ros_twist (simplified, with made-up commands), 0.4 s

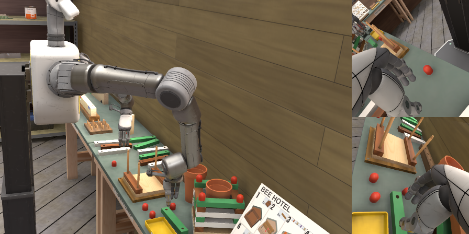R 446 -293 114, 0 0 -100, 42 91 0, 35, tips 14 25 134, 25 76 135, 6 76 135, -11 77 131. L 399 340 99, 0 -1 -100, 24 97 -1, 41, tips 14 -22 134, 25 -79 136, 7 -80 135, -11 -79 131. Camera -37 -1546 926, 34 88 -33, 94 -34 7

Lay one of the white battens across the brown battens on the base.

right_twist: {linear: {x: 0.000, y: 0.001, z: 0.000}, angular: {x: 0.00, y: 0.00, z: 0.00}}
right_gripper: {position: 0.035}
right_thumb: {thumb_x: 0.000, thumb_y: 0.000, thumb_z: 0.000}
right_index: {index_x: 0.000, index_y: 0.000, index_z: 0.000}
right_middle: {middle_x: 0.000, middle_y: 0.000, middle_z: 0.000}
right_ring: {ring_x: 0.000, ring_y: 0.000, ring_z: 0.000}
left_twist: {linear: {x: -0.061, y: 0.162, z: -0.092}, angular: {x: 0.00, y: 0.00, z: 0.61}}
left_gripper: {position: 0.041}
left_thumb: {thumb_x: 0.000, thumb_y: 0.000, thumb_z: 0.000}
left_index: {index_x: 0.000, index_y: 0.000, index_z: 0.000}
left_middle: {middle_x: 0.000, middle_y: 0.000, middle_z: 0.000}
left_ring: {ring_x: 0.000, ring_y: 0.000, ring_z: 0.000}
